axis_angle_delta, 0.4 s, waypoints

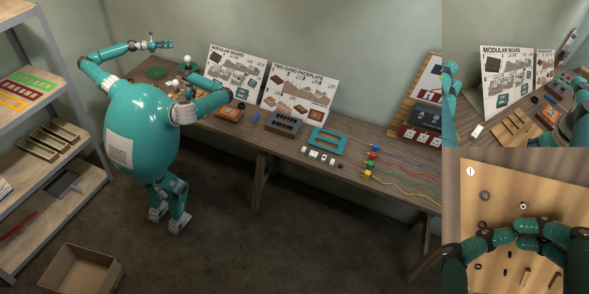R 419 10 840, 1 -1 -100, 95 31 1, 0, tips 0 -9 130, 12 6 130, -12 8 131. L 533 213 1163, 64 -76 -7, -70 -62 35, 126, tips 0 75 145, 12 -74 147, -12 -74 147. Base. Camera -862 -991 2171, 58 35 -73, 51 -86 0

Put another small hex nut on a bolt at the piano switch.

right position: 0.0 0.0 3.0; thumb: 0.0 0.1 -0.1; index: 0.0 0.0 0.0; middle: 0.0 -0.2 -0.1
left position: 0.0 0.0 0.0; thumb: 0.0 0.0 0.1; index: 0.0 0.0 0.0; middle: 0.0 0.0 0.0
base: 0.0 0.0 0.0
